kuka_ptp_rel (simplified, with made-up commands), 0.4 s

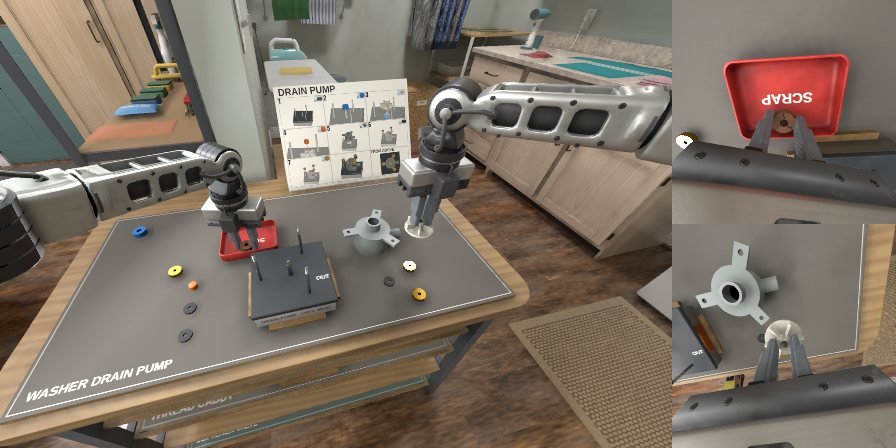R joints 101 50 -103 97 -84 84 -139, 468 -247 143, 0 0 -100, 7 -100 0, 17. L joints 84 16 -100 56 -88 77 -152, 566 116 36, 0 0 -100, -22 -98 0, 29. Torso joints 370. Base. Camera 122 -15 469, 73 -13 -67, -18 -98 0

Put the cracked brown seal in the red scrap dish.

R: GRIP(12.0)
L: PTP_REL {A1 -0.69, A2 -0.33, A3 -0.18, A4 -0.68, A5 -0.22, A6 -0.63, A7 -0.26}
L: GRIP(22.9)
